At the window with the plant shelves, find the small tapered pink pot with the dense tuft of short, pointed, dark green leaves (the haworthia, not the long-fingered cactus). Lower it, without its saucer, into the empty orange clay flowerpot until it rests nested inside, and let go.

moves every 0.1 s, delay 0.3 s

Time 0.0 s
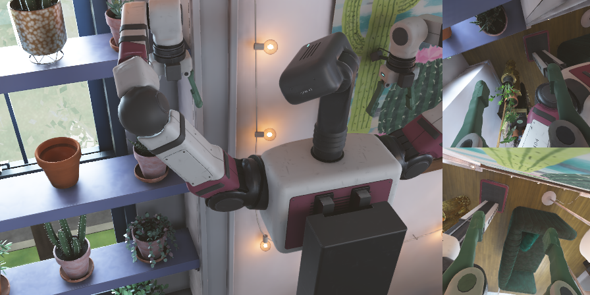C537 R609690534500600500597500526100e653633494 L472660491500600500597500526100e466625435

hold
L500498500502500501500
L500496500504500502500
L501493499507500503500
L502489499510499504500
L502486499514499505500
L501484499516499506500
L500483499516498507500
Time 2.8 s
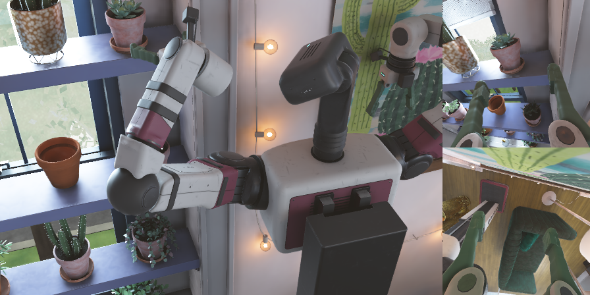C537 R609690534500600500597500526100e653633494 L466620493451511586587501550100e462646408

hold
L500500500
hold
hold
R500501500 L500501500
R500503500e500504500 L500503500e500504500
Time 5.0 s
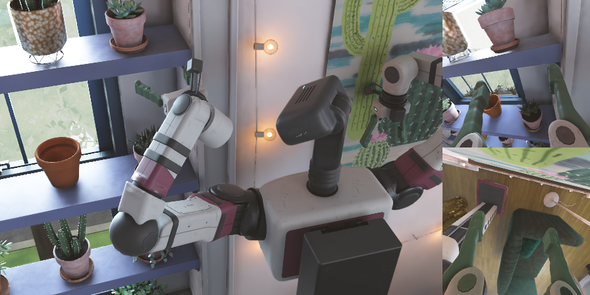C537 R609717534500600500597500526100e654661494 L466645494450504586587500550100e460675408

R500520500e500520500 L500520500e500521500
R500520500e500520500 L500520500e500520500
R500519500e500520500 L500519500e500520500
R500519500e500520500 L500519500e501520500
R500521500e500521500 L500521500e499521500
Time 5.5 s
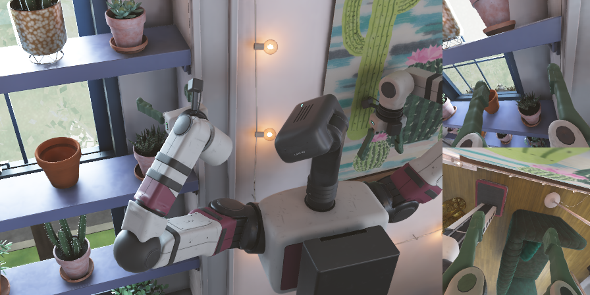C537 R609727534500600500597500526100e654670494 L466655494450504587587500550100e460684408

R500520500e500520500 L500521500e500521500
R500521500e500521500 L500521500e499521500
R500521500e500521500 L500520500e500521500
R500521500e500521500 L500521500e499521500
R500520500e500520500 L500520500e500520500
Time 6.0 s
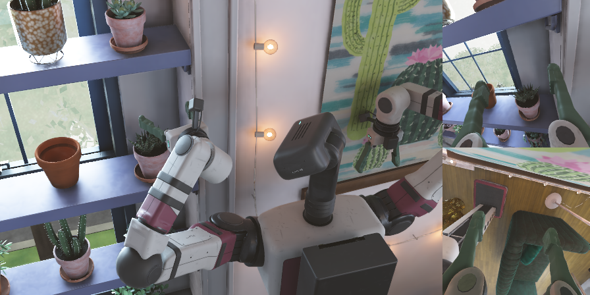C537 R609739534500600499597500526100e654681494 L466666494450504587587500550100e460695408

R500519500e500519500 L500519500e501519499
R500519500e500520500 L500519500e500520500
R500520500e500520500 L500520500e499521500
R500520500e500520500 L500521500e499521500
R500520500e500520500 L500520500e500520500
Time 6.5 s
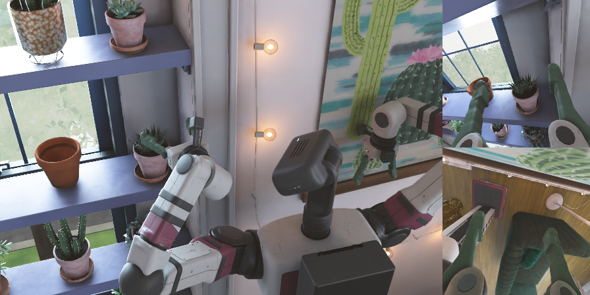C537 R609750534500600500597500526100e654692494 L466677494450504586587500550100e460706408

R500519500e500520500 L500519500e501520500
R500520500e500520500 L500520500e500520500
R500519500e500520500 L500519500e501520499
R500520500e500520500 L500519500e501520499
R500520500e500520500 L500520500e500520500
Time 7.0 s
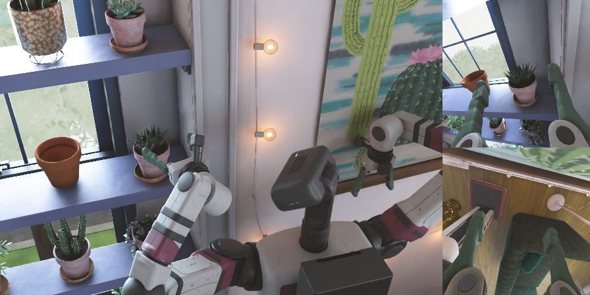C537 R609761534500600499597500526100e654703494 L466688494450504587587500550100e460718408

R500520500e500520500 L500520500e500520500
R500519500e500520500 L500520500e500520500
R500517500e499519499 L500518500e502519499
R500514500e498518498 L500515500e505518498
R500511500e499514498 L500511500e505514498
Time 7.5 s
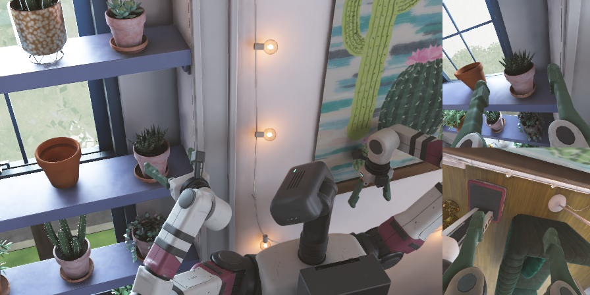C537 R609772534500600500597500526100e654714494 L466699494450504587587500550100e460729408

R500508500e500509500 L500507499e502509499
R500505500 L500504500e499504500
hold
hold
hold
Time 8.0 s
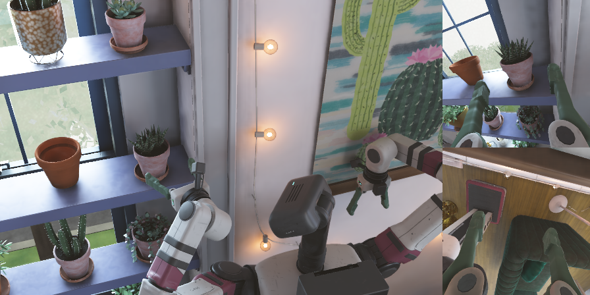C537 R609779534500600500597500526100e653723493 L466707494450504586586500550100e462737408

hold
L498501504
L495501509
L491502516
R500500500 L488502522500499501500
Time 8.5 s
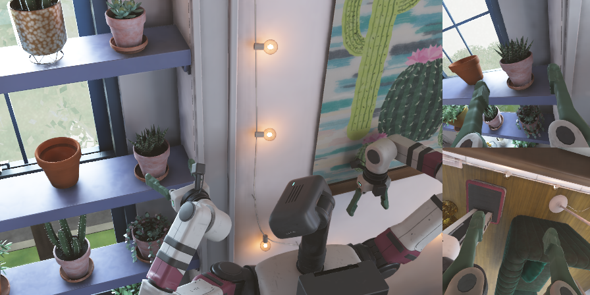C537 R609780534500600500597500526100e653723494 L466707494450504586587500550100e462737408

L485503527
L484502529501499500500
L484501527501499500500
L486500523500499500500
L490500517
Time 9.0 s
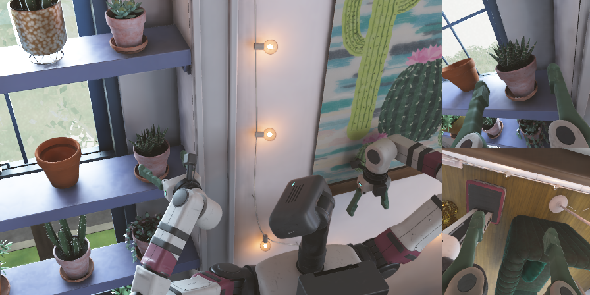C537 R609780534500600500597500526100e653723494 L460708505449504586586501551100e459734413

L493499511
L495499508
L496500507
L498500504
hold
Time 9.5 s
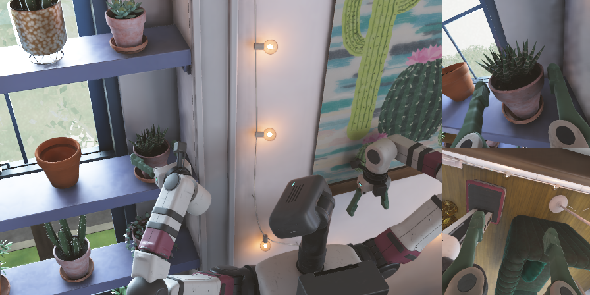C537 R609780534500600500597500526100e653723494 L454708515448504586586500552100e460728418

hold
L500500500500500500460
L499500501500500500460
L499500501500500500460
hold
hold
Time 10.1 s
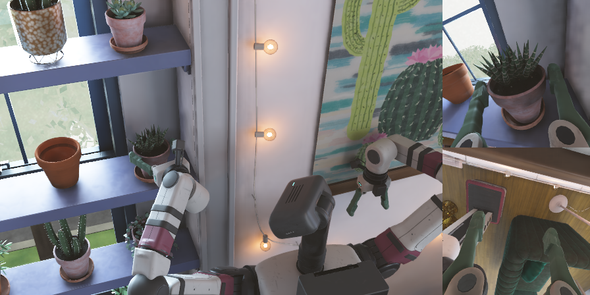C537 R609780534500600500597500526100e653723494 L453708517448503585586500552100e461727418

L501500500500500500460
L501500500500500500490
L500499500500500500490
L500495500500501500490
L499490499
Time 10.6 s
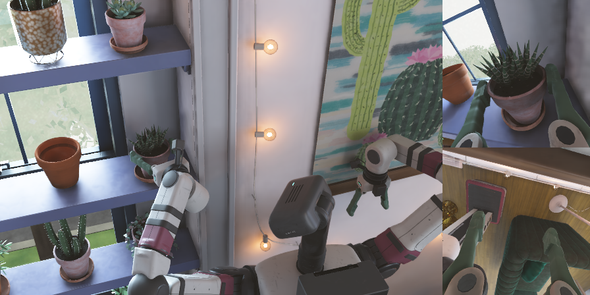C537 R609780534500600500597500526100e653723494 L453708517448503585586500552093e461727418

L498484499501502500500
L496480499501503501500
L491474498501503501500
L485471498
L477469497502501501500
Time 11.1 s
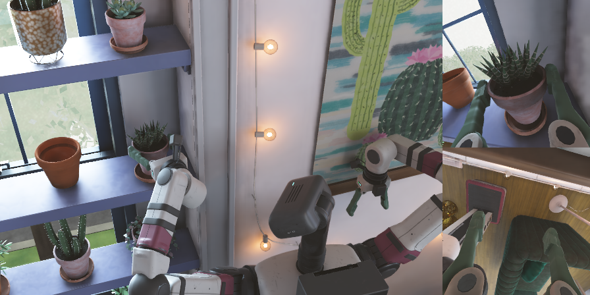C537 R609780534500600500597500526100e653723494 L452703517450504587587500550093e461726419

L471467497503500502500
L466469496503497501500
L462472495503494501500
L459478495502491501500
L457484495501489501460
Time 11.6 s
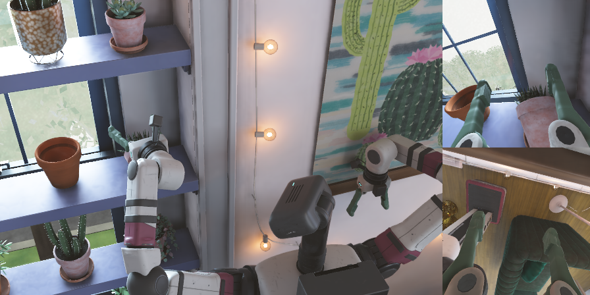C537 R609780534500600500597500526100e653723494 L440686516452501588588500548093e460725422

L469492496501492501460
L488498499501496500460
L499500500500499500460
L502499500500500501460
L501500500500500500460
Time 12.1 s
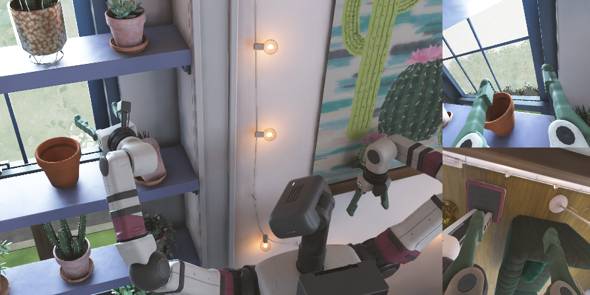C537 R609780534500600500597500526100e653723494 L421678513440498580580500560081e461721428

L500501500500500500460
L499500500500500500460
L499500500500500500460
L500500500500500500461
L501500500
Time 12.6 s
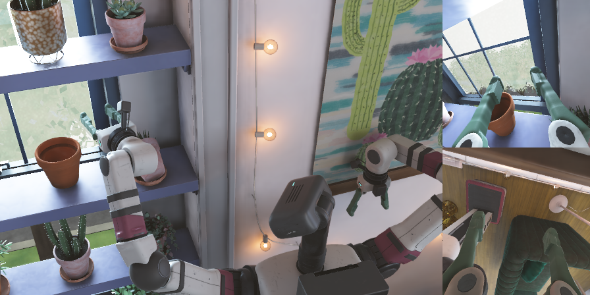C537 R609780534500600500597500526100e653723494 L421678513440498580580501560039e461721428

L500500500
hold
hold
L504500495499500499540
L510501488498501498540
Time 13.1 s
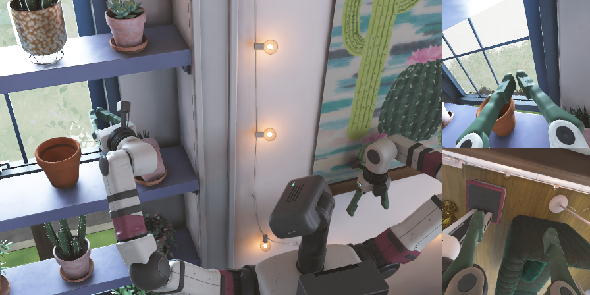C537 R609780534500600500597500526100e653723494 L421678513440498580580501560000e461721428

L518502480497502496540
L524505473496504494540
L529511469494505493540
L532518468492506492540
L533525472489506492540
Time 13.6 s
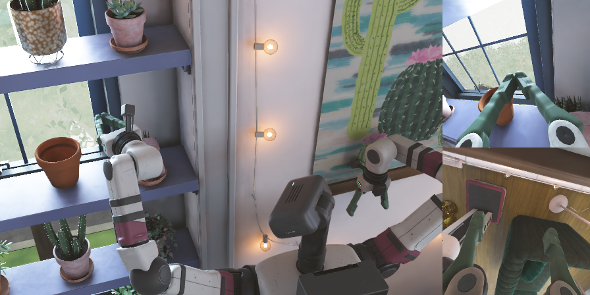C537 R609780534500600499597500526100e653723494 L427679507442503582582499558000e461722425

L532531477487506492540
L529537485485505492540
L525540493484504493540
L518537501485503494540
L512532505486502495540
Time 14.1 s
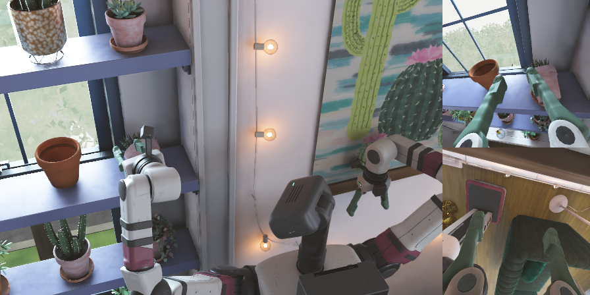C537 R609780534500600499597500526100e653723494 L444691492453525585587497549040e462728416

L507524507490501496537
L503515506494501497500
L501508503
hold
L500500499499500500500
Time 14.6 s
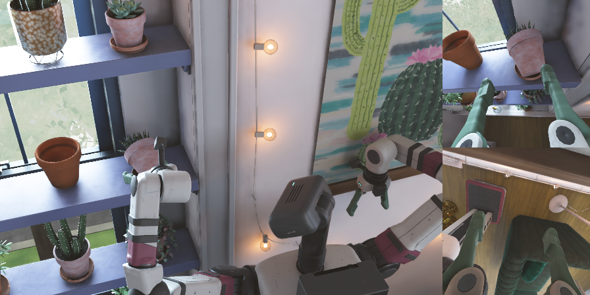C537 R609780534500600500597500526100e653723494 L452708493459548578589500546085e461729416

hold
hold
L500499500
R500496500e500497500 L500496500e500497500
R500490500e500490500 L500490500e500491500
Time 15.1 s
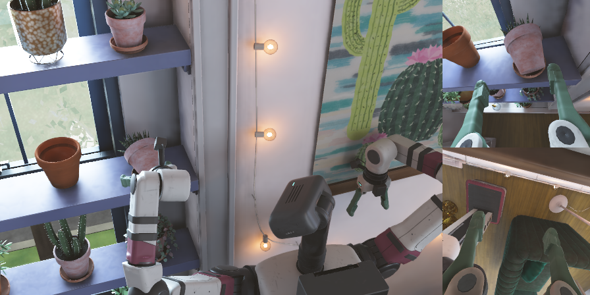C537 R609780534500600500597500526100e653723494 L452709493460550577589500546100e461728417

R500484500e500484500 L500484500e499484500
R500479500e500480500 L500479500e501479500
R500474500e499477498 L500474500e504476500
R500475500e499477498 L500474500e504476500
R500479500e500479500 L500478500e500479500
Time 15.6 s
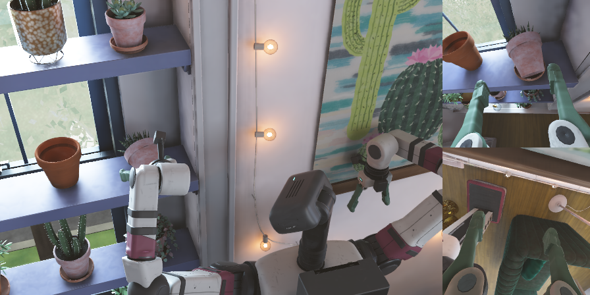C537 R609774534500600500597500526100e653719493 L452704493460550577589500546100e461724417

R500479500e500479500 L500479500e500480500
R500479500e500479500 L500479500e500480500
R500480500e500480500 L500480500e499480500
R500481500e500480500 L500481500e498481500
R500480500e500480500 L500480500e499481500
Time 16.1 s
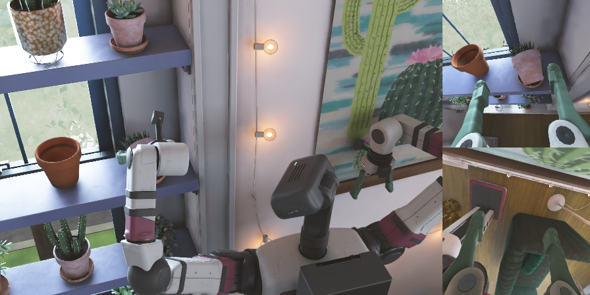C537 R609761534500600499597500526100e653707493 L452690493460550577589500546100e463711417

R500480500e500480500 L500480500e500480500
R500480500e500480500 L500480500e500480500
R500480500e500480500 L500480500e500480500
R500483500e501481501 L500482500e497482500
R500488500e502484503 L500488500e493487500
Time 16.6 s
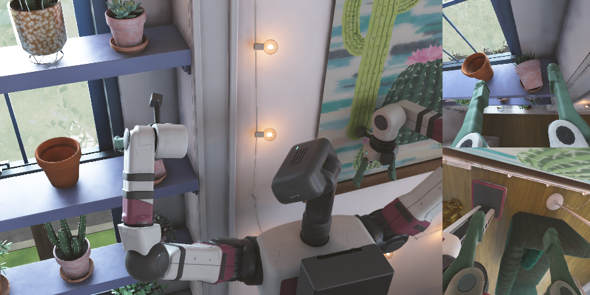C537 R609750534500600500597500526100e653696493 L452679493460550577589500546100e462700416

L500495500
hold
hold
hold
hold
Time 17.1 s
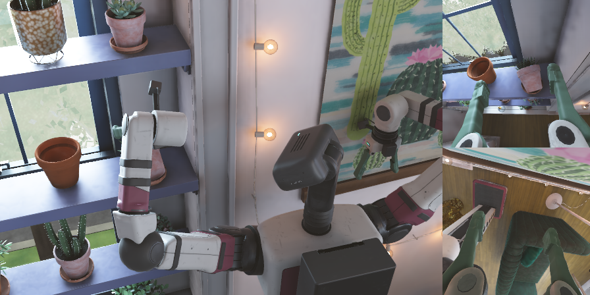C537 R609744534500600499597500526100e653687494 L452673493460550577589500546100e461692417

L500503503499500499500
L499509506497501497500
L499515510495501495500
L498521514493501494500
L499528517491501492500
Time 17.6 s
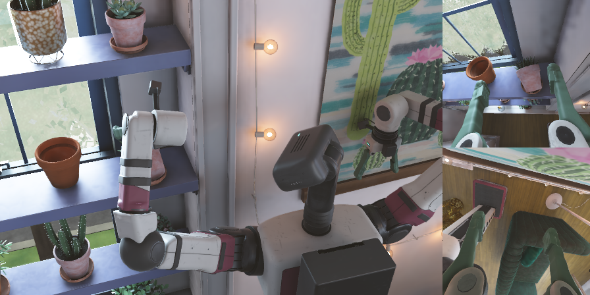C537 R609744534500600500597500526100e653687494 L452674494461552576589499546100e461692417

L499532518490501490500
L499534517489502489500
L500536515488501489500
L500536513487501489500
L500534511488501489500
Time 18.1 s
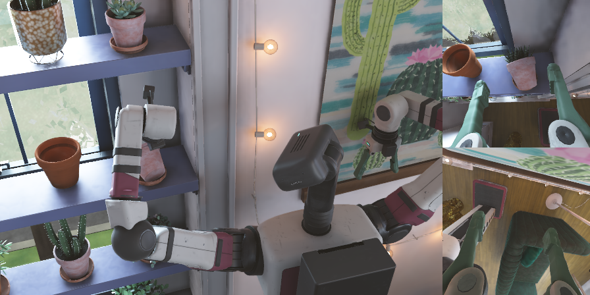C537 R609744534500600500597500526100e653687494 L451688502472568568589493545100e456692423

L500532510488500489500
L499529511489500489500
L495519515491500491500
L491510519493500494500
L492505519
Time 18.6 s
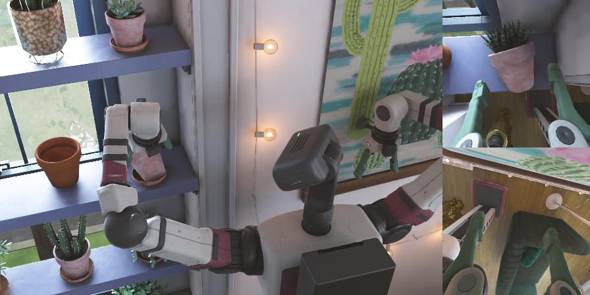C537 R609744534500600500597500526100e653687494 L451709510491587548587484547100e450692433

L494503516499501500500
L495502512
L495503510500500501500
L496505508
L498505506500500500500
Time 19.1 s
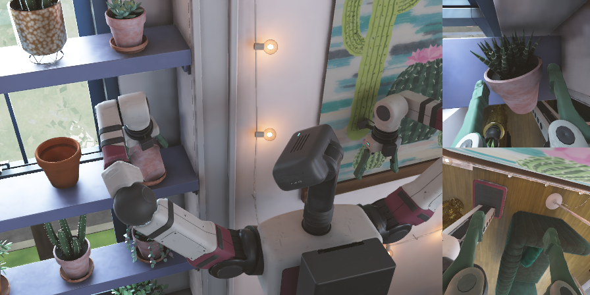C537 R609744534500600500597500526100e653687494 L447713518496591541586482547100e455685440

L499503503
hold
hold
hold
hold
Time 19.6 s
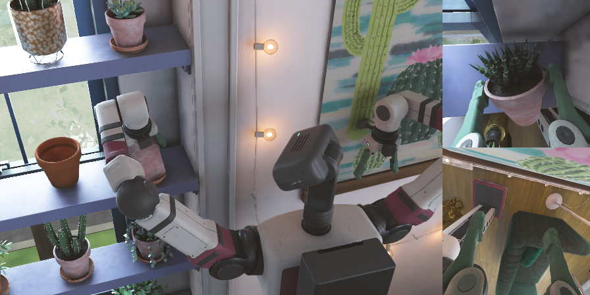C537 R609744534500600500597500526100e653687494 L446715522496591541586483547100e456683443

L500500500500500500460
L501500500500500500460
L501500499500500500460
L500500499500500500460
L500500500500500500490
L500500500500500500490
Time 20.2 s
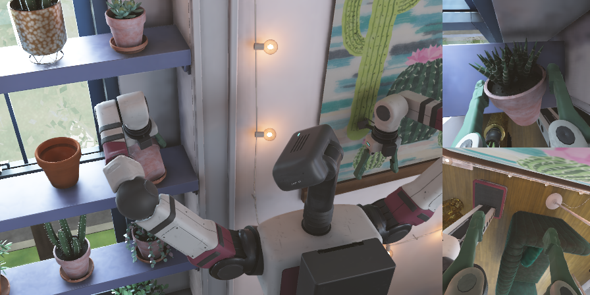C537 R609744534500600499597500526100e653687494 L446715522496591541586483547096e456684443

L500500500500500500490
hold
hold
hold
L500499500500500501500
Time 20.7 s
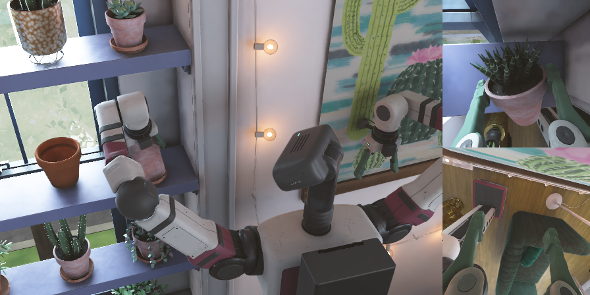C537 R609744534500600500597500526100e653687494 L446715521496591541586483547094e456684443

L500498499501499502500
L501496498502499504500
L502495498502499504500
L502494498502498505500
L502493497503498507500
L502493497505497509500
L502493496505497509500
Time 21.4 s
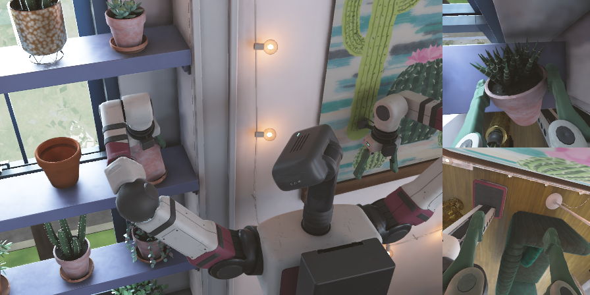C537 R609744534500600499597500526100e653687494 L446714521490590543586487548094e456684441

L502493496505497509500
L501494497506497509500
L501495498506496509500
L501495497506496509500
L502495497507497509500
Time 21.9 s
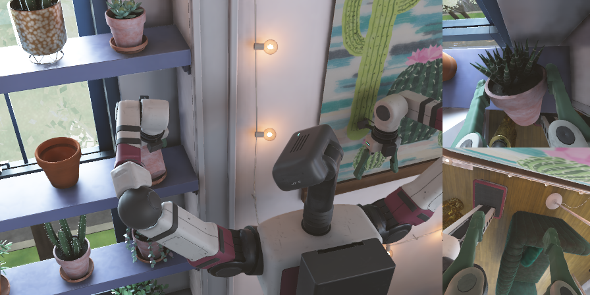C537 R609744534500600499597500526100e653687494 L447711519472582550585497553094e458683436

L501495498507497508500
L500495498507497508500
L500495498508497508500
L500494499508497508500
L501494499508498508500
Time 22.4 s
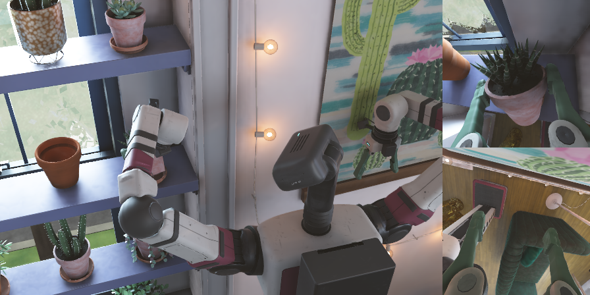C537 R609744534500600499597500526100e653687494 L447708519456569557581504558094e459684431

L502493499509498507500
L501493499509499506500
L501494499507499506500
L502495500506499505500
L502495500505500503500
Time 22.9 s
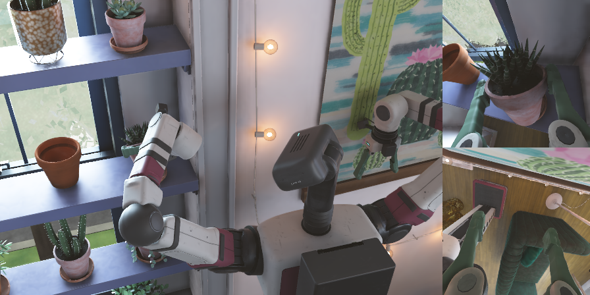C537 R609744534500600499597500526100e653687494 L447706518444551565578505563094e460686427

L502496499503500502500
hold
hold
L500499500
hold
